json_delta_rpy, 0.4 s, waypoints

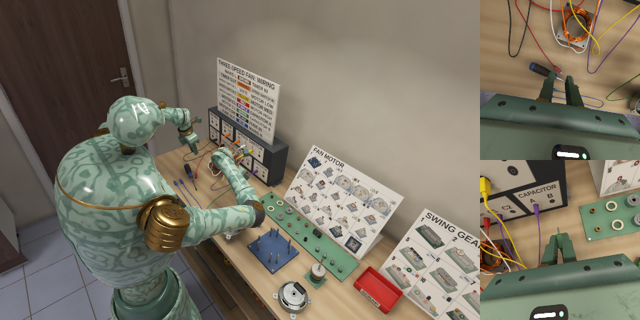R 562 18 116, 63 -1 -77, -1 -100 1, 11. L 438 272 168, 25 -1 -97, 0 -100 0, 22. Base. Camera -72 -697 932, 51 61 -60, 79 -62 4

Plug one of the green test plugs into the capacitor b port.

{"right": {"position": {"x": 56.8, "y": 6.6, "z": -50.4}, "rotation": {"roll": 0.3, "pitch": -0.7, "yaw": 0.7}, "grip": 0.00}, "left": {"position": {"x": -0.5, "y": -1.1, "z": -0.4}}, "base": {"forward": 0.2, "left": 0.0, "turn_left": 0.0}}
